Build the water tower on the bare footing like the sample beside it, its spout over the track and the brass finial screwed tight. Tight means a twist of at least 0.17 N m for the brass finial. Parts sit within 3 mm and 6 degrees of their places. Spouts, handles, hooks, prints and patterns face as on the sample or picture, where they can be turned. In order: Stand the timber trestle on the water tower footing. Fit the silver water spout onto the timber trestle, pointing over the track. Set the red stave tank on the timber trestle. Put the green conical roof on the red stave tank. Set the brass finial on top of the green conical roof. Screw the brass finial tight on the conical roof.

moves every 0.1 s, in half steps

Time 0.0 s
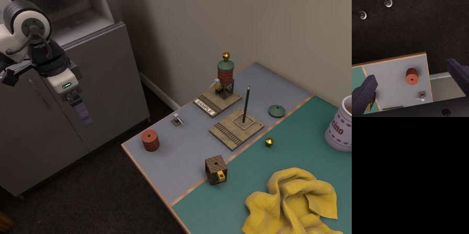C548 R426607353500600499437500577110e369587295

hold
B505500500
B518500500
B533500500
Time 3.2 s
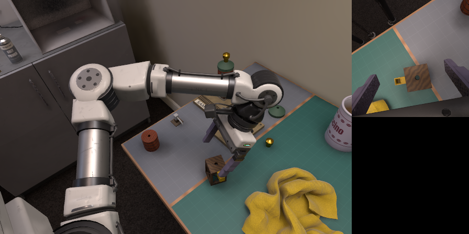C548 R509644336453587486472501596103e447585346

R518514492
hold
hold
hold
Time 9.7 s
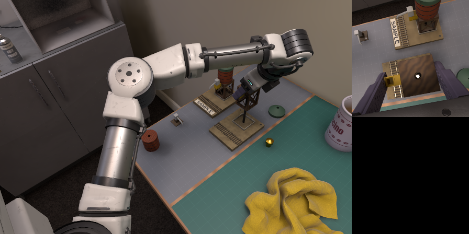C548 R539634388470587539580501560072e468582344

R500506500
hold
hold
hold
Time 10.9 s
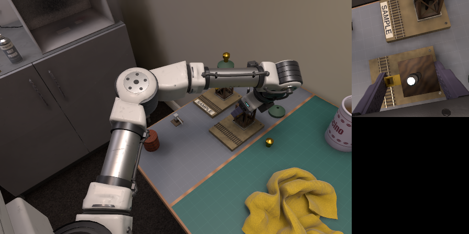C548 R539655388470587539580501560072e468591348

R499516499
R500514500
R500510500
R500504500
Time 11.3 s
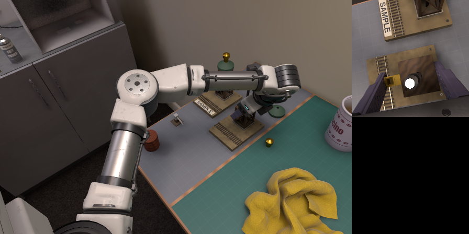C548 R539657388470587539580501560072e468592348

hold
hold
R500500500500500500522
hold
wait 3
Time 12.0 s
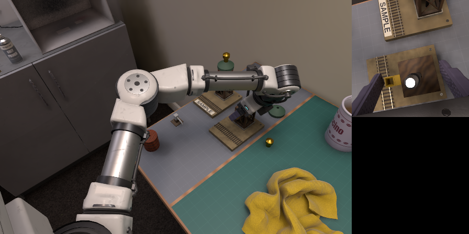C548 R539657388470587539580501560093e468592348

hold
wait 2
R504492496
R508476488499500499500
R516452479497500497500e508472491
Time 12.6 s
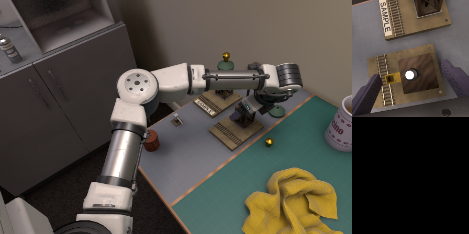C548 R539656387470587539580501560094e469592348

R521428471496500496500e509462487
R524412468491500495500e508462485
R518408473488500492500e506464487
R513420482488500492500e502470489
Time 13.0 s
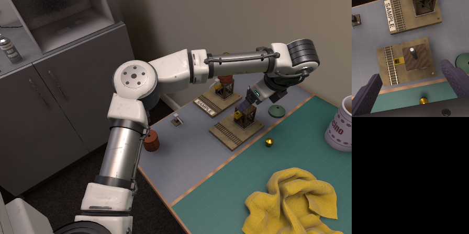C548 R544640381473590535580501560094e470583345

R509440490493500493500e502480491
R505466494496500496500e501488496
R501486499
R500498500
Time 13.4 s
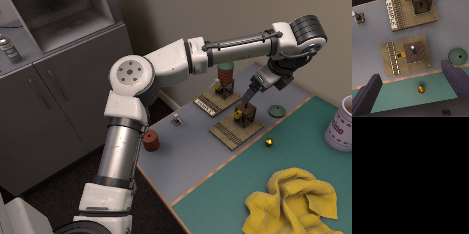C548 R545628379477593530580500560094e470580344

hold
hold
R488500516499500499460
R474500535496500499460
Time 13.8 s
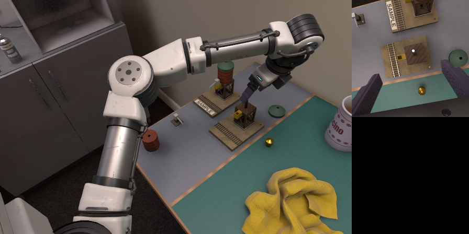C548 R543628381478593529580500560094e469581344

R455502556494500497460
R438502566496500496500e452506508
R421510555494500495460e432504507
R410518538494500495464e415508505
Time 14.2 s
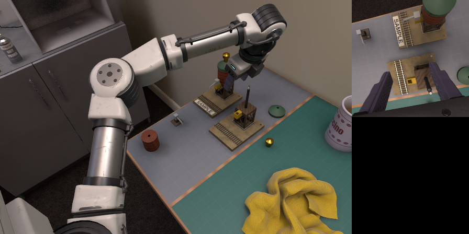C548 R532629392480595525580501560059e459582345

R405534522494500495500e407518505
R406546512493500496500e405524501
R410554508493500496500e412524496
R411558506494500495500e412526491
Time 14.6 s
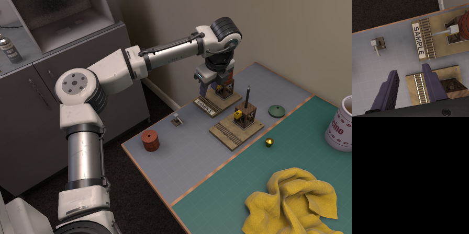C548 R509640396484597520580501560037e439587345

R411560504494500495500e414530488
R411558504493500496500e420532485
R414556503493500496500e425532481
R421554504493498496500e432532480
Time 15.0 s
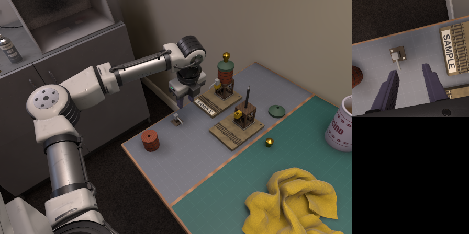C548 R490653396488598516580500560037e421593342

R438542503496498496500e451524483
R458528502497500497500
R477514501
hold
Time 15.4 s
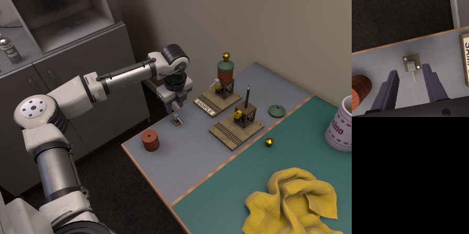C548 R482658397490599514580500560037e413597339

hold
hold
R501514501
R500528500
R500538500
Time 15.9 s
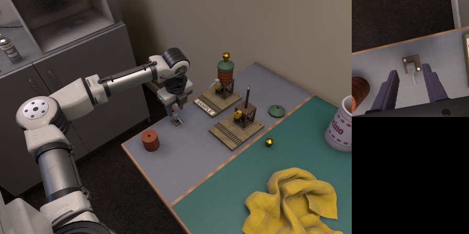C548 R482662397489599513580500560037e413599339

R500542500500500500483
R500540500
R501530499e504508504
R503516500
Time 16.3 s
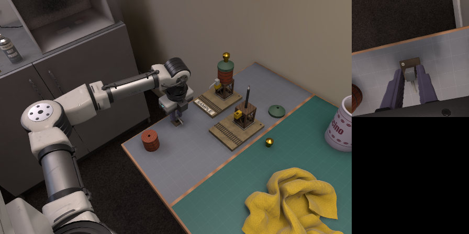C548 R482669397489599513580501560020e413603340

hold
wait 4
R499500501500500500497
R499500501500500500496
hold
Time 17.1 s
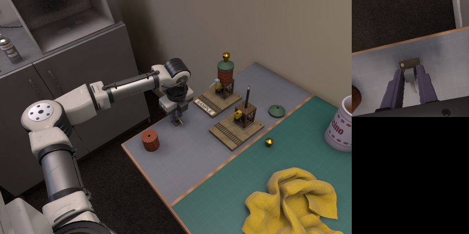C548 R482670397489599513580500560020e413603340

hold
R501500499500500500497
hold
R500500500500500500497
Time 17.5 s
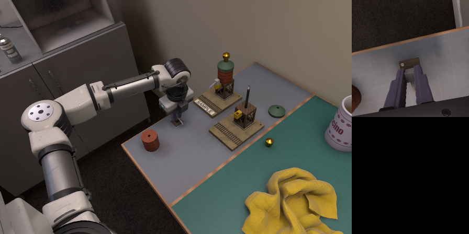C548 R482670397489599514580500560013e413603340

hold
R500492500
R500474500
R511454497500510500500
R531440493500528500500
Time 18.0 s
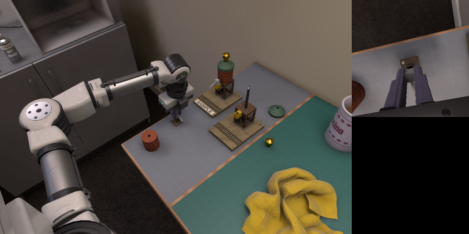C548 R483664397490599514581500558013e413601340

R553438486500548500500e520470505
R570446482500564500500e529476510
R579456477500572500500e532488512
R582462477500574500500e538492515
